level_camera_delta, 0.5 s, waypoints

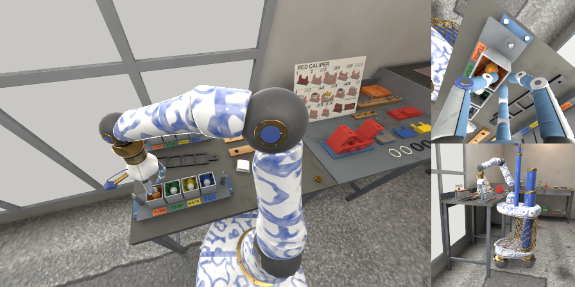R -213 495 229, 3 100 -8, -32 8 95, 20, tips 0 -19 146, 15 9 146, -15 9 147. Base. Head 0 50. Camera 1440, 0 77 64, 100 0 0

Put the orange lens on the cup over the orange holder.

R500452500500500500502t500499500i502500500m498500500
